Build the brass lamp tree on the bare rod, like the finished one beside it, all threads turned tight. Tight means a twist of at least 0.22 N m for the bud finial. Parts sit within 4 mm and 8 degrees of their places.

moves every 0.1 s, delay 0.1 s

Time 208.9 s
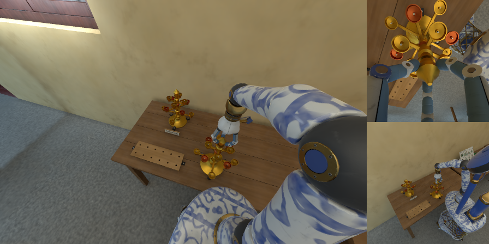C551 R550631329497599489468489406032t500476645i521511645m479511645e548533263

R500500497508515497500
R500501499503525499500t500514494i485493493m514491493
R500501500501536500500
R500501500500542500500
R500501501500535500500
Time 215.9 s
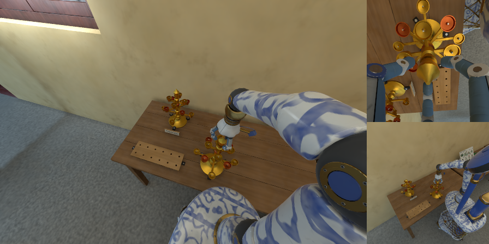C550 R550631329501600500423500436049t500468646i528516646m472516646e549531257

R500501500500457500500
R500501500500467500500
R500501500500478500500
R500501500500488500500
hold
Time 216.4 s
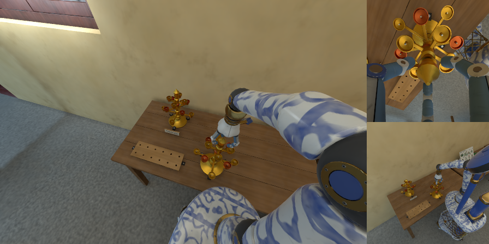C551 R550631329500600500475500403049t500468646i528516646m472516646e549531257

hold
Rt500502500i498499500m502499500
Rt500504500i496498500m504498500
Rt500504500i496498500
Rt500504500i496498500m504498500
Rt500504500i496498500m504498500
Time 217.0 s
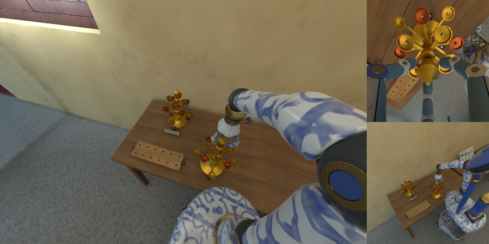C551 R550631329500600500477500403042t500471646i525514646m475514646e549531257

Rt500504500i496498500m504498500
Rt500504500i496498500m500501500
Rt500501500i499500500m501499500
Rt500505498i492496497m509495497
Rt500510495i486492493m515491493
Rt500510496
R500501500500503500500
R500501500500506500500
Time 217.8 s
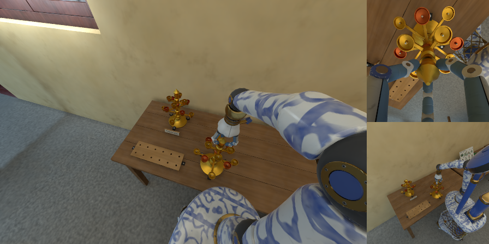C551 R550631329500600500477500403033t500476646i521512646m478513646e549531257

R500501500500514500500m513492494
R500501500500523500500i487494494
R500501500500533500500
R500501500500542500500
R500501500500549500500t500510496i486494494m513491494
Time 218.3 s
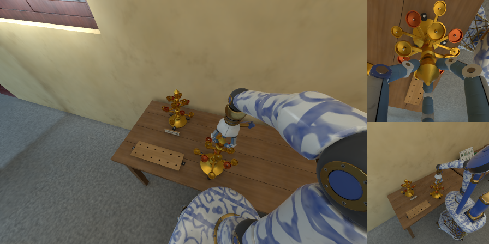C551 R550631329500600499445500417033t500476646i521511646m478513646e549531257

R500501500500552500500t500511496i484493493m515490493
R500501500500554500500t500513495i482492492m517489492
R500501500500554500500t500513494i481492491m518489491
R500501500500554500500
R500501500500554500500
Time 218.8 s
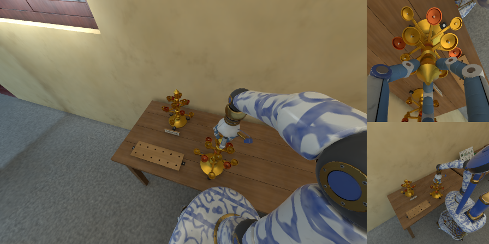C551 R550631329500600499400500498032t500477646i521511646m479513646e549531257

R500501501501554500500
R500501501501554500500
R500501501500554500500
R501501501500554501500
R501501501500554500500
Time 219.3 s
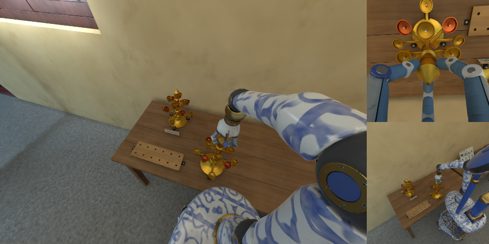C550 R550632329501600500446501584032t500477646i521511646m479513646e549531257

R501501500500554500500i480493491m516488492
R501501501500555500500
R501501500500555500500
R501501500500553500500
R501501500500553500500
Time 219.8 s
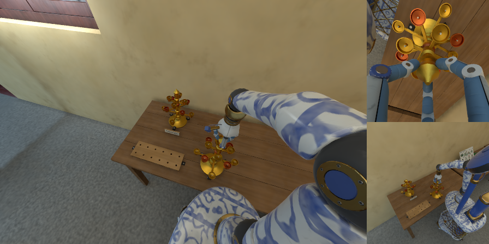C550 R549632329500600500544500590032t500476646i521511646m479512646e549531257

R501501500500554500500
R501501500500555500500
R501501500500554500500
R501501500500554500500
R501501499500554500500i480494491m518489491
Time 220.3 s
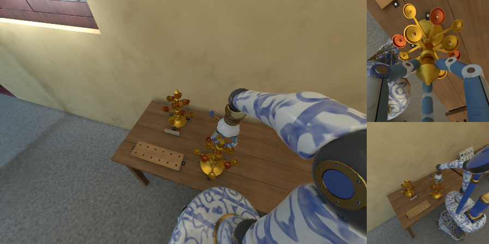C551 R549632329500600499600500510032t500476646i521511646m478512646e548531258

R501501499500554500500
R501501499500554500500
R500501499500553500500
R500501499500548500500e496500498
R500501499500542500500
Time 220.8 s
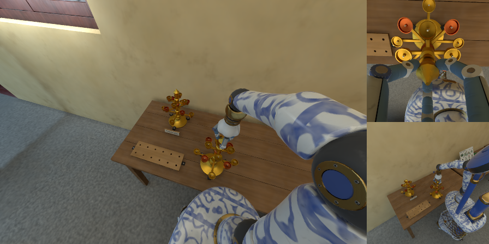C551 R550632329500600500560500420032t500476646i520511646m478512646e548531257

R500501500500532500500
R500501500500522500500
R500501500500512500500t500511496i484495493m515491493
Rt500509497i487496495m513492495
Rm513492494
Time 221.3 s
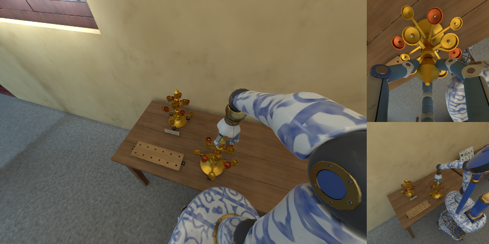C551 R550632329500600500512500401032t500476646i520512646m478512646e547531257

hold
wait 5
Rt500505498i493498497m507496497
R499501499500499499500t500499500i499500500m501500500
R499501499500497499500i501500500m499500500
R500501499500494500500t500499500i501501500m499501500
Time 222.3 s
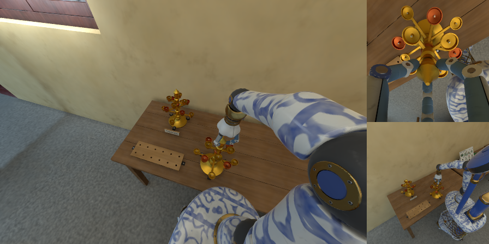C551 R550632329501600500512500401034t500475646i521512646m477512646e547531257

R500501500500486500500t500498500i501501500m498501500
R500501500500477500500t500498500i502502500m498502500
R500502500500467500500t500495500i505503500m496503500
R500502500500458500500
R500501500500452500500
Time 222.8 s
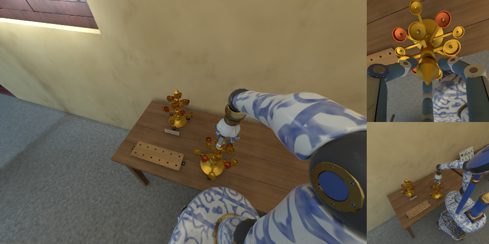C551 R550632329501600500546500411042t500471646i524514646m474514647e547531257

R500500500500448500500t500498500i502501500
R501501500500446500500
R500501500500446500500
R500501500500446500500
R500501500500446500500
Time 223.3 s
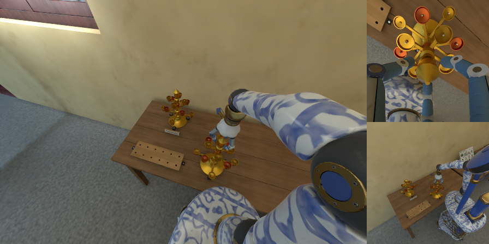C551 R549632329500600500599500488049t500467646i528516647m472516647e547531257

R500501500500446500500
R500501500500446500500
R500501500499446500500
R501501500499446499500
R500502500500446500500
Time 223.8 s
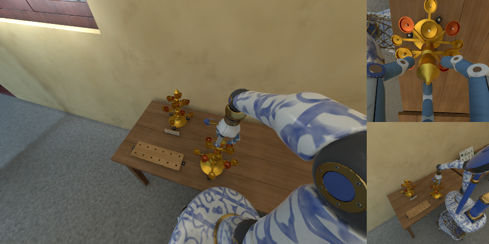C550 R549632329500600500562500578049t500467646i528516647m472516647e548531257

R500501499500446500500
R500501500500446500500
R500501500500446500500
R500501500500446500500
R500501500500446500500
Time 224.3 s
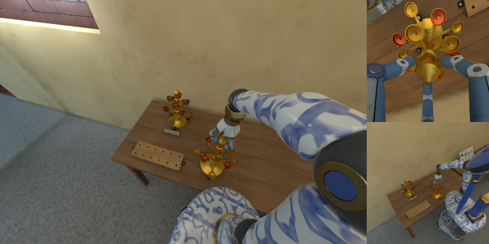C551 R550632329500600500466500594049t500467646i528516647m472516647e548531257

R500501500500445500500
R500501500500446500500
R500501500500446500500
R500501500500446499500
R500501500500446499500
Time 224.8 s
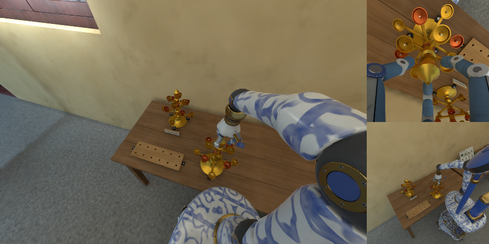C550 R550632329500600500402500520049t500467646i528516647m472516647e549531257

R500501500500446500500
R500501500500446500500
R501501500500447500500
R500501499500451500500
R500501500500457500500
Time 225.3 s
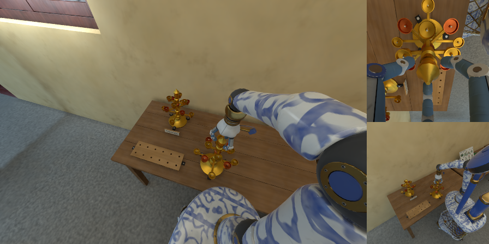C551 R550632329500600500432500427049t500467646i528516647m472516647e549531257

R500501500500468500500
R500501500500478500500
R500501500500488500500
hold
hold
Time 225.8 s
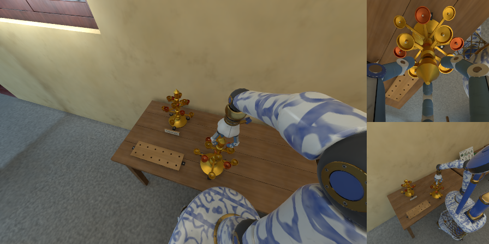C551 R549632329500600500480500402049t500467646i528516647m472516647e549531257

Rt500502500i498499500m503499500
Rt500504500i496498500m505498500
R501501500t500504500
Rt500504500i496498500m504497500
Rt500504500i496498500m504497500
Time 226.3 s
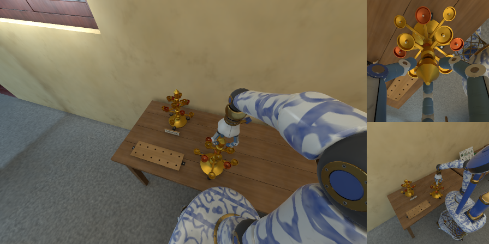C551 R550632329500600500480500402041t500471646i525514647m476514647e549531257

Rt500504500i496498500m504497500
Rt500504500i496497500m500500499
Rt500504500i496497500m500500499
Rt500504498i494496497m508495497
Rt500508496i488493494m515491494
Rt500510495i487493493m516491493
R500501500500503500500t500510496m515492494
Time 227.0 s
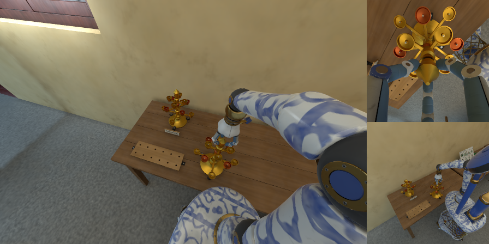C551 R550632329500600500480500402032t500476646i520512646m479512646e550531257

R500501500500507500500
R500501500500514500500t500509497
R501501500500523500500m514491494
R501501500500533500500
R500501500500542500500t500510496i486493493m515490493
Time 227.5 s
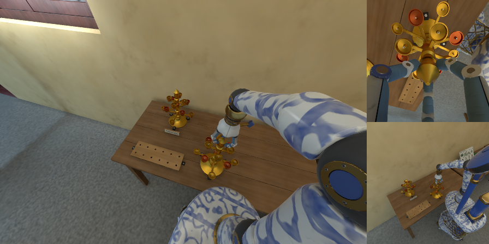C551 R550632329500600500453500412032t500476646i520512646m479513646e550531257

R500501500500548500500t500511495i484492492m517489492
R501501500500552500500t500513495i482491491m518488491
R501501500500554500500t500513494i481491490m519488490
R500501500500554500500
R500501500500555500500
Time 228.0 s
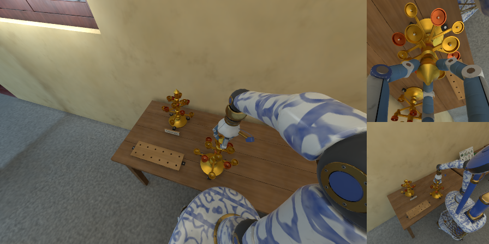C551 R550632329500600500401500486031t500477646i520512646m479512646e549531257

R501501500500555500500
R501501500500555500500
R501501500500554500500
R501501500500554500500
R501501501500554500500
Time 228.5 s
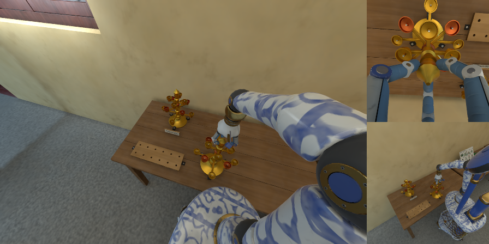C551 R550632329501600500437500577031t500477645i520512646m479513646e549531257

R501501501500554501500
R501501500500554501500
R501501500500555500500
R501501500500555500500
R501501500500554500500i480492491m517487491
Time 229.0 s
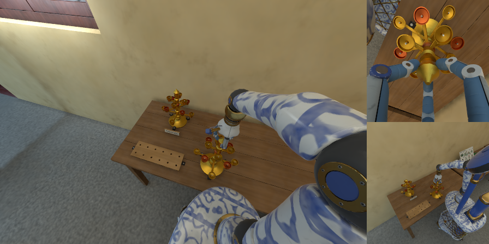C551 R550632329501600500534500594031t500476646i521511646m480512646e549531257

R501501500500554500500
R501501500500555500500
R501501499500554500500
R501501499500554500500
R501501499501554500500
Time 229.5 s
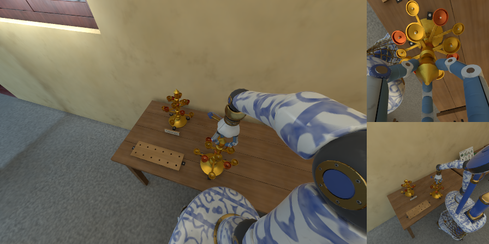C551 R550632329501600499598499520031t500476646i520511646m479511646e548531258

R501501499501554500500e496499497
R500501499500554500500
R500501500500554500500t500515494i481493491m519490491
R500501500500553500500
R500501500500549500500
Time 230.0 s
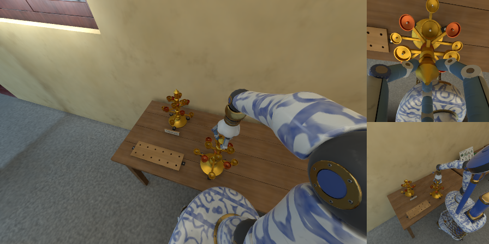C551 R550632329501600500569499427031t500476646i520511646m479511646e547531258

R500501500500543500500
R500501500501533500500
R500501500501522500500
R500501500500512500500t500511495i484493492m516490492
Rt500509497i487495494m513492494
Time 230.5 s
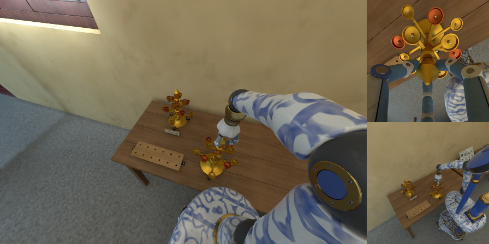C550 R550632329500600500513500401031t500476646i520512646m479511646e547531257

hold
Rm514492494
Rt500507498i490496496m511494496
R500500500t500502499i496499499m504498499
Rt500499500i501500500m499500500
Rt500499500i501500500m499500500
Rt500498500i501501500m499501500
Rt500498500i502501500m498501500
Rt500494500i505503500m495503500
Rt500495500i505503500
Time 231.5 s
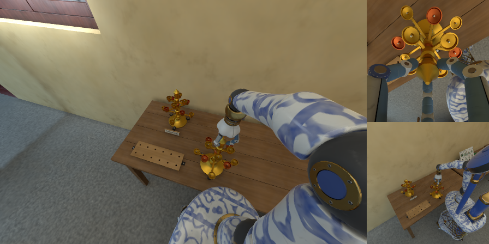C551 R550632329500600500512500401037t500473646i522513647m476513647e547531257

Ri504502500
hold
Rt500499500
R500501500500498500500m500501499
R500501500500494500500
